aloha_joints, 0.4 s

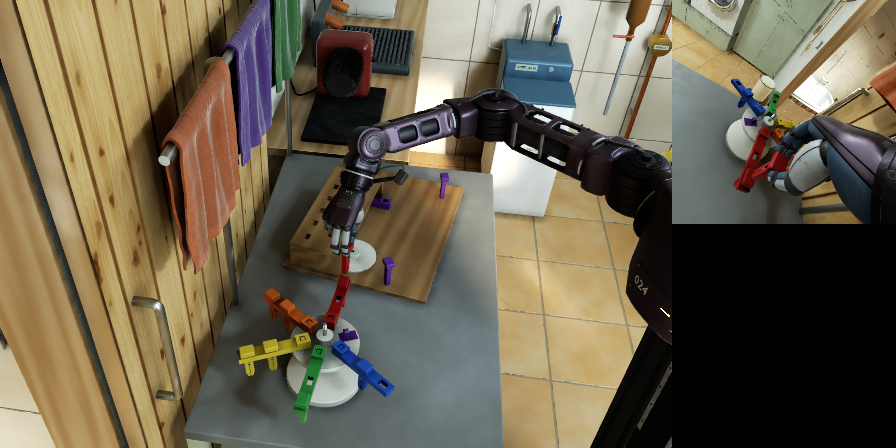R joints 85 71 -89 78 117 -57 -48, 524 -355 217, 3 3 -100, 69 72 4, 21, tips 13 22 104, 20 56 105, 5 56 105, -9 35 47, -18 35 43. Torso joints 751. Base. Camera 829 564 1093, -22 -73 -65, -96 28 2
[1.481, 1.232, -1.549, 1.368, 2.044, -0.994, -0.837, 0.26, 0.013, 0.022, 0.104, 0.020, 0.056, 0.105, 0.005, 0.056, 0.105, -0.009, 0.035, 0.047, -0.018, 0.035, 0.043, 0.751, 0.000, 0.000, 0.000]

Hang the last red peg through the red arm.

[1.431, 1.058, -1.519, 1.195, 2.123, -1.089, -1.068, 0.09, 0.014, 0.037, 0.100, 0.019, 0.048, 0.103, 0.005, 0.048, 0.102, -0.009, 0.036, 0.047, -0.018, 0.035, 0.042, 0.751, 0.000, 0.000, 0.000]
